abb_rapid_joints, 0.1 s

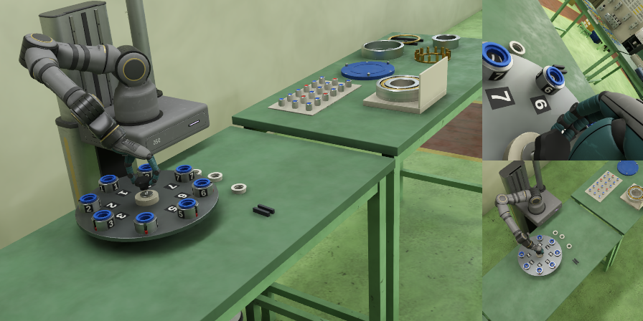R joints 117 68 78 112 -42 44 -53, 357 -259 109, 0 0 -100, 90 44 0, 33, tips 13 14 105, 20 59 106, 6 60 105. Torso joints 591. Base. Camera 1504 -1183 783, -61 68 -41, 77 63 -9
MoveAbsJ [116.8,67.9,78.2,111.9,-42.5,44.3,-52.7], vmax, fine, tool0;
g_MoveTo 33.3;
Set_thumb [12.7,13.8,104.6];
Set_index [20.2,59.3,105.8];
Set_middle [5.5,60.2,104.8];
Set_torso [591.4];
Set_base [0.0,0.0,0.0];

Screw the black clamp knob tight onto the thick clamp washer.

MoveAbsJ [116.5,67.9,78.1,111.8,-42.5,44.2,-52.6], vmax, fine, tool0;
g_MoveTo 18.7;
Set_thumb [14.4,36.8,99.5];
Set_index [18.4,46.5,102.7];
Set_middle [5.3,50.5,101.8];
Set_base [0.0,-0.1,0.0];
